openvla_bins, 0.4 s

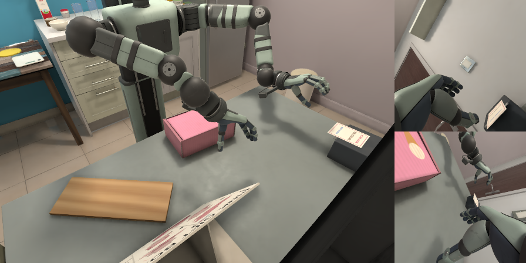R 108 30 633, 19 89 41, 89 -33 32, 81, tips 12 -10 103, 18 89 104, 3 89 106, -11 90 102. L 391 -110 736, 61 77 -20, -29 45 85, 58, tips 13 -4 105, 18 -74 106, 4 -74 105, -11 -75 102. Base. Camera 1379, -3 -76 -65

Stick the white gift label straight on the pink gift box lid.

128 128 128 128 128 128 255 128 128 128 128 128 128 128 128 128 128 128 128 136 150 135 128 128 128 147 128 124 128 128 133 128 128 133 128 128 132 128 128 128 128
